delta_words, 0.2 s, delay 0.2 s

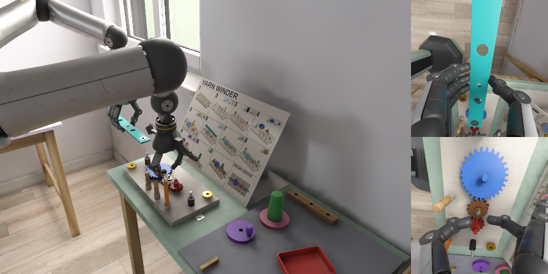R -116 555 815, 0 100 1, 66 0 76, 25, tips 0 -22 129, 23 101 131, 0 20 131, -23 99 133. L -295 507 1052, -4 100 -3, 80 5 60, 30, tips 0 24 144, 23 -24 146, 0 -24 146, -23 -24 146. Base. Camera 1422, 0 47 88, 100 1 0

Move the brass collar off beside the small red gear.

R left 1 down 24 tipaway 0 close 1t500501499i500502498m500500500r500505496 L near 1 tipaway 0 close 15t500475490i500513496m500515495r500515496 B500500500
